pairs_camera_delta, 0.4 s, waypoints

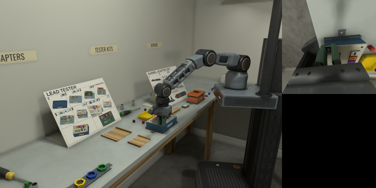R 117 161 1170, 0 96 28, -86 -14 48, 16. Base. Camera 540, -1 -96 -28

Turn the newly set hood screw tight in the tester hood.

position x=+1 y=+0 z=+0 rotation rx=+0.2 ry=-29.3 rz=-8.1 grip=-3 | base forward=+0 left=+0 turn_left=+0.0
